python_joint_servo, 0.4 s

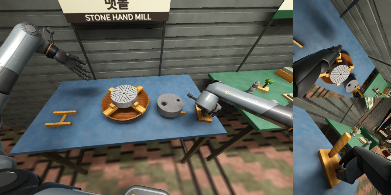R joints 53 67 -60 103 -143 91 -78, 566 -286 850, 6 -8 -99, 60 -79 10, 22, tips 17 28 123, 25 66 124, 6 66 124, -14 66 121. L joints 34 73 -4 81 108 -89 107, 617 393 1098, 26 -95 -20, -23 -26 94, 28, tips 58 -103 74, 33 -143 96, 6 -153 102, -22 -144 97. Torso joints 619. Base. Camera 130 12 1376, 70 10 -71, 14 -99 0
right.servo_j([0.923, 1.166, -1.048, 1.806, -2.492, 1.589, -1.368])
right.gripper.move(0.022)
right.move_thumb(0.017, 0.028, 0.123)
right.move_index(0.025, 0.066, 0.124)
right.move_middle(0.006, 0.066, 0.124)
right.move_ring(-0.014, 0.066, 0.121)
left.servo_j([0.593, 1.271, -0.071, 1.419, 1.886, -1.551, 1.859])
left.gripper.move(0.028)
left.move_thumb(0.058, -0.103, 0.074)
left.move_index(0.033, -0.143, 0.096)
left.move_middle(0.006, -0.153, 0.102)
left.move_ring(-0.022, -0.144, 0.097)
torso.move(0.619)
base.move(0.000, 0.000, 0.000)

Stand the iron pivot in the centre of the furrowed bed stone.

right.gripper.move(0.014)
right.move_thumb(0.017, 0.035, 0.122)
right.move_index(0.025, 0.062, 0.124)
right.move_middle(0.006, 0.064, 0.124)
right.move_ring(-0.014, 0.063, 0.121)
left.gripper.move(0.029)
left.move_ring(-0.022, -0.145, 0.096)
